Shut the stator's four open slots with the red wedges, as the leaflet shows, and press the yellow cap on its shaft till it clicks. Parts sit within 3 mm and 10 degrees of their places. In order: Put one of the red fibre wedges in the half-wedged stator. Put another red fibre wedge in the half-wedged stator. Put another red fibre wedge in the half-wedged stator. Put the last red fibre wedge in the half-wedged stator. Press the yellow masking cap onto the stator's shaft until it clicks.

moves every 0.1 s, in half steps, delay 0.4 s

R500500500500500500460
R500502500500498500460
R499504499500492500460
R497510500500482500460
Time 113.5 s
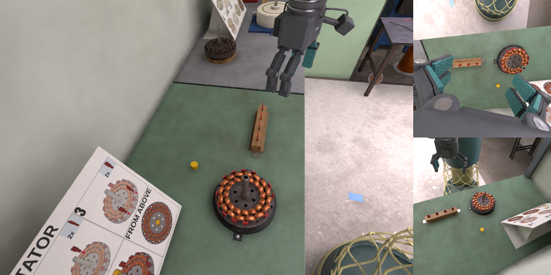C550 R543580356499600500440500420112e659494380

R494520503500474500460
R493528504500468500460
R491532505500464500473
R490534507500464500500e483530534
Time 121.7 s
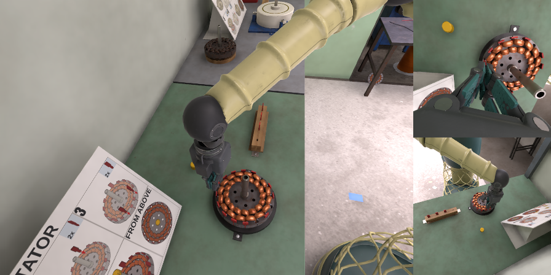C550 R497633321500600500590500456002e596540379

R500522500e494512503
R500518500e496512504
R500512500e497506503
Re499502501
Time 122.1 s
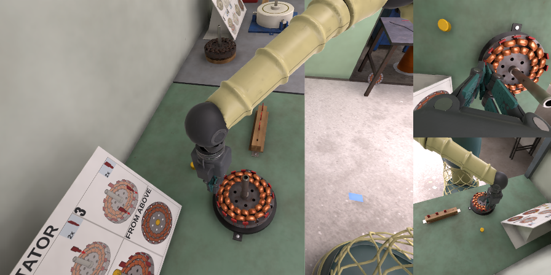C550 R497637321500600500590500456002e595542379

hold
R500504500
hold
hold
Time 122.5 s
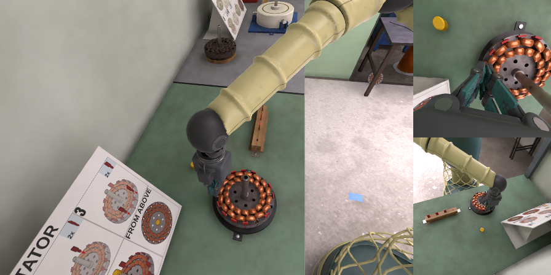C550 R497641321500600500590500456002e595543380

R500504500500500500514
hold
hold
hold
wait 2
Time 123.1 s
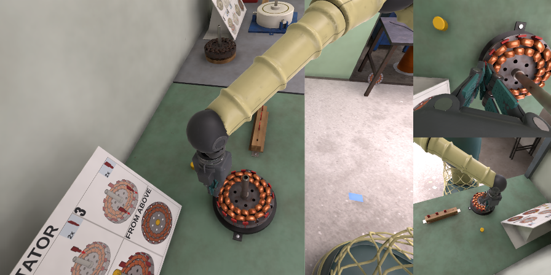C550 R497641321500600500590500456019e594544380

R500490500
R500480500
R504466504
R511458512500498500500
R525466534500496500500e531486531
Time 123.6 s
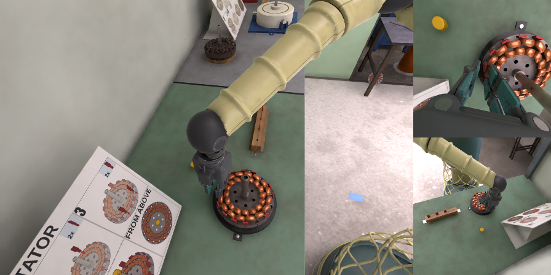C550 R497640321500600500590500456020e595543380

R538482557500494500500e543492550
R548494575500492500500e553492562
R555498582500492500500e560492567
R558502585500494500500e563496567
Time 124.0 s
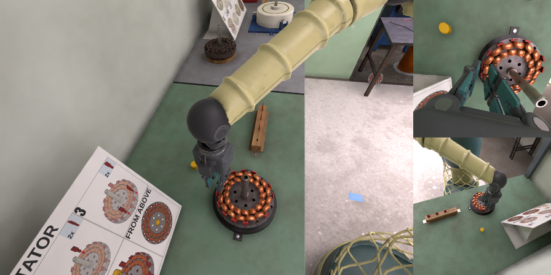C550 R500633324500600500591500458020e599539383

R559506587499494499500e567498566
R559508587500492497500e566502562
R558506585501492499500e566504559
R555506582501494499500e566506556
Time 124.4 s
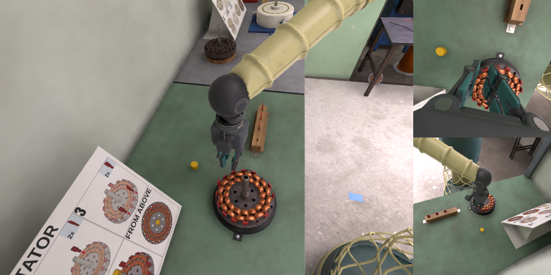C550 R511632342499600500593501463020e613538397

R552506579499494499500
R546508569499492499500
R538508554501492499500
R528506540501494499500e533510524
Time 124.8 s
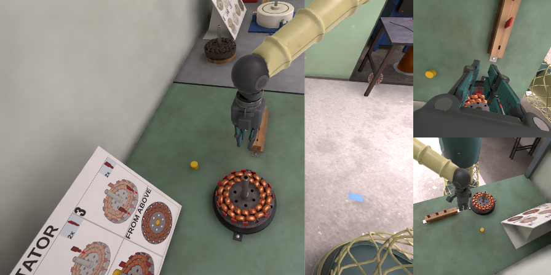C550 R524634361499600500595501468020e628539411

R518504526501494499500
R512506516
R505504506
R500502500500500500500
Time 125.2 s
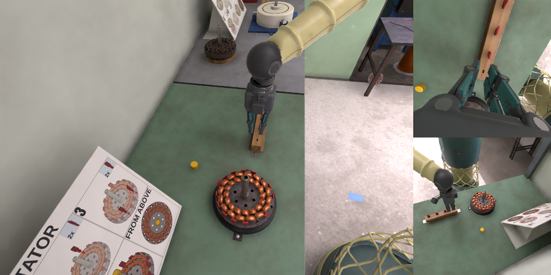C550 R533636373500600500596500473020e639540418

hold
hold
hold
hold
